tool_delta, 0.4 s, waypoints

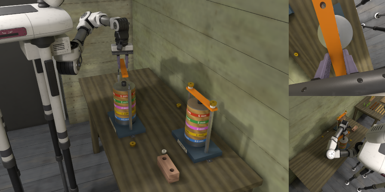R -118 551 1328, 0 100 0, -99 0 -17, 30. Base. Camera 1673, 0 49 87, 100 0 0

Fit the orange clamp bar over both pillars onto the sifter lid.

R528502515500500479470
